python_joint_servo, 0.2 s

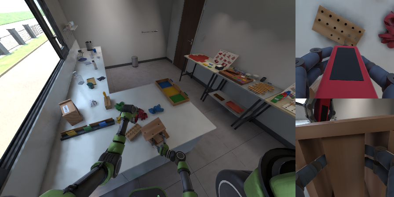R joints 9 -19 90 86 -64 -31, 492 -121 1021, 95 32 1, 30 -90 32, 53, tips 0 -34 144, 12 36 146, -12 36 146. L joints -15 25 77 8 -64 168, 663 53 1045, -1 0 -100, 90 -44 -1, 35, tips 0 27 144, 12 -26 146, -12 -24 146. Torso joints 816. Base. Head -6 43. Camera 117 -9 1826, 72 -7 -69, -10 -99 0
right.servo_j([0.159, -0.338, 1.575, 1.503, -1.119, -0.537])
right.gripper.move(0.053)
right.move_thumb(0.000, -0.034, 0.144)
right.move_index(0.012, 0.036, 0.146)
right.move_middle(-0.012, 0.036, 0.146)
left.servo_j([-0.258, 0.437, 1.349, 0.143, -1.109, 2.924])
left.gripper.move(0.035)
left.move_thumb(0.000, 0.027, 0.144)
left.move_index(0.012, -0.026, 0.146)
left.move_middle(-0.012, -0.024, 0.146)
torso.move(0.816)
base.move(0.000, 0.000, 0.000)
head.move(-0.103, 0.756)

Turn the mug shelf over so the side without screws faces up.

right.servo_j([0.272, -0.282, 1.483, 1.566, -1.269, -0.499])
right.gripper.move(0.038)
right.move_thumb(0.000, 0.005, 0.128)
right.move_index(0.012, 0.005, 0.137)
right.move_middle(-0.012, 0.005, 0.137)
left.servo_j([-0.258, 0.435, 1.356, 0.142, -1.112, 2.925])
left.gripper.move(0.020)
left.move_thumb(0.000, -0.009, 0.126)
left.move_index(0.012, 0.003, 0.135)
left.move_middle(-0.012, 0.005, 0.134)
